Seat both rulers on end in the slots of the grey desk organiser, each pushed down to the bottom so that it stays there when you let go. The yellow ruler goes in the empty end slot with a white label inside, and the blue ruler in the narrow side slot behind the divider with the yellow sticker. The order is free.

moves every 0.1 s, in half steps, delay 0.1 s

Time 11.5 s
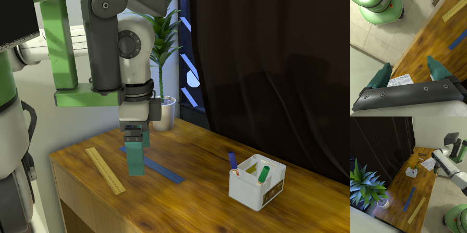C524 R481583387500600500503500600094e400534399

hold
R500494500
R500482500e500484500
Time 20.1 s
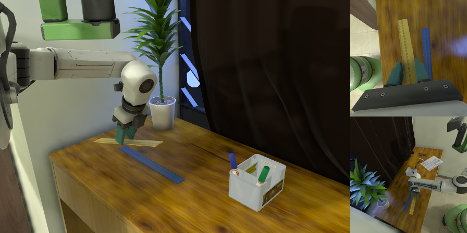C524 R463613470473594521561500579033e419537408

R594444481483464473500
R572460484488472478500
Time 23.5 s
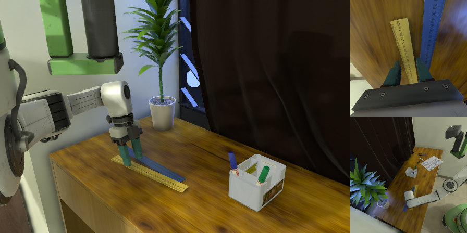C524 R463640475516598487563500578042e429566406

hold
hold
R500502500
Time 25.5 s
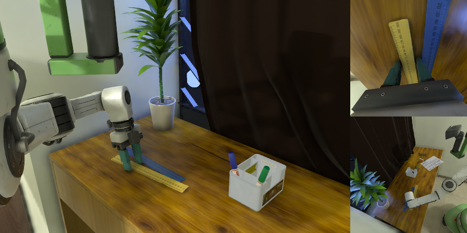C524 R463643475516598487563500578042e430567406

hold
hold
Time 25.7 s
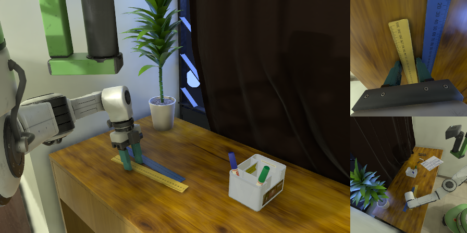C524 R463643475516598487563500578034e430567406

hold
hold
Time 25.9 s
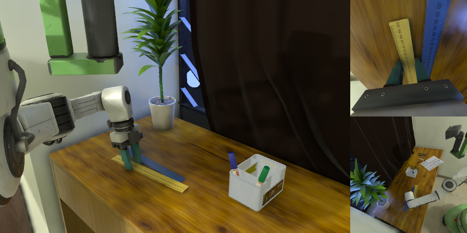C524 R463643475516598487563500578033e430567406

hold
R501480496500502500500
R506456492502506501500
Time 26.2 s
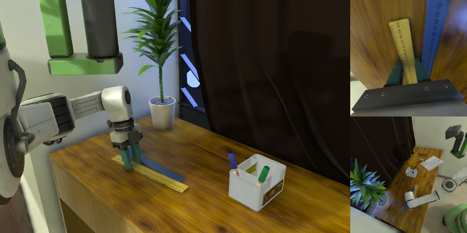C524 R463642475516598487563500578033e429567406

R515428484508514506500
R524410473511520512500
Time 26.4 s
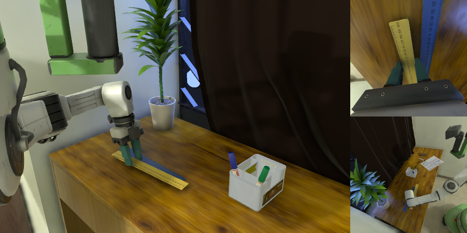C524 R464637474514598488565500576033e427566406

R531404468512526516500e459450502
R536406464514528515500e470442505
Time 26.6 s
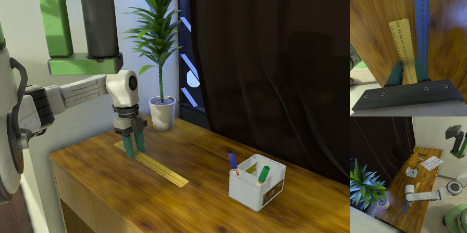C524 R468625470507600493573500568033e419559406

R540410463516530513500
R544410462517532512500
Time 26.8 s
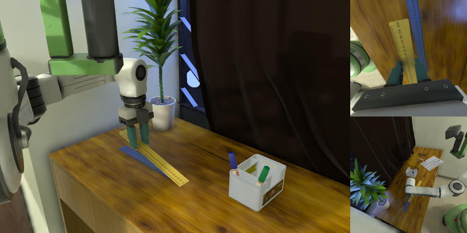C524 R472615466501600499580500559033e416553406

R549412463519532512500
R552414462521532511500
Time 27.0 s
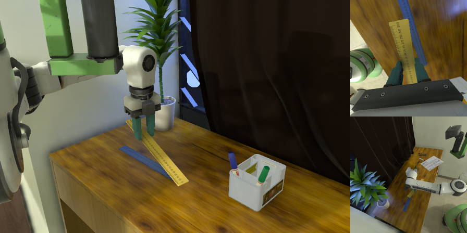C524 R478605462497600507587500549033e415548407

R555416464521534511500e508440506
R559418463523534511500e516438508
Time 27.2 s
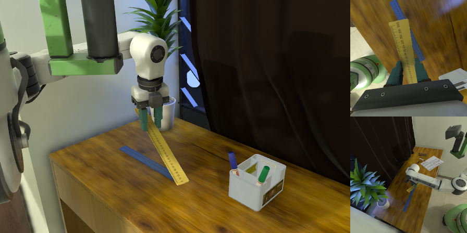C524 R484596458494599516593500538033e416541407

R561420464525536508500e520438505
R566420467526538506500
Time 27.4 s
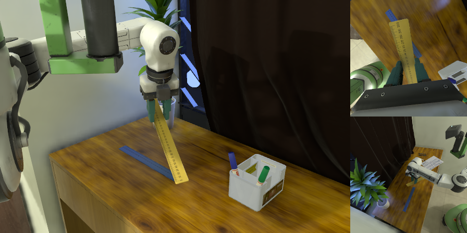C524 R490588455493596526597500525033e418534408

R570422468528540503500
R573422469529540501500
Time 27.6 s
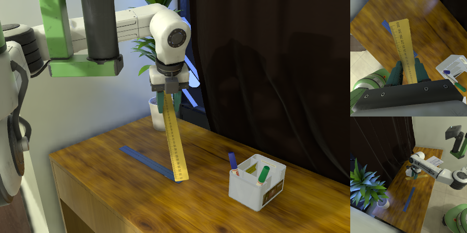C524 R498579451496593537599500510033e420529408

R568436475527536500500
R557448482522530499500
